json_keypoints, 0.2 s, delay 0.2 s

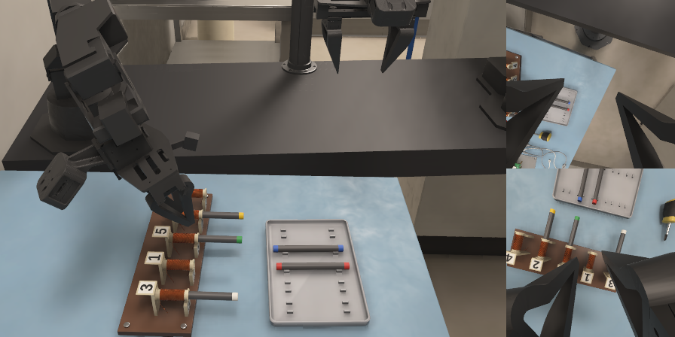R 497 -236 120, -2 34 -94, 90 42 13, 30. L 288 21 214, -1 -1 -100, -2 100 -1, 66. Camera 972 -167 529, -81 3 -59, 4 100 0
{"right": {"points": [499.5, -277.0, 232.5, 474.5, -246.7, 116.4, 519.4, -225.8, 122.9]}, "left": {"points": [289.0, 22.1, 333.7, 286.8, 64.4, 213.5, 288.2, -21.6, 214.0]}}

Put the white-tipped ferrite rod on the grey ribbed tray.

{"right": {"points": [525.4, -270.7, 200.2, 502.3, -228.1, 87.6, 551.6, -220.5, 91.5]}, "left": {"points": [289.0, 22.2, 333.9, 286.7, 64.5, 213.6, 288.1, -21.4, 214.1]}}
